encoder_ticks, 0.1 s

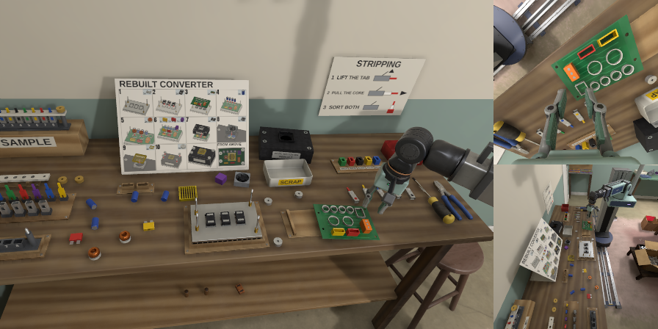R joints 48 91 48 29 -1 -86 75, 423 -413 93, 5 -7 -100, 84 -54 8, 33. Torso joints 660. Base. Camera 945 155 753, -18 -74 -64, -98 16 9
2590,3084,48,29,2039,1069,2903,33,660,0,0,2048

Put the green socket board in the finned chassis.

2573,3062,41,22,2040,1115,2669,33,660,0,0,2048
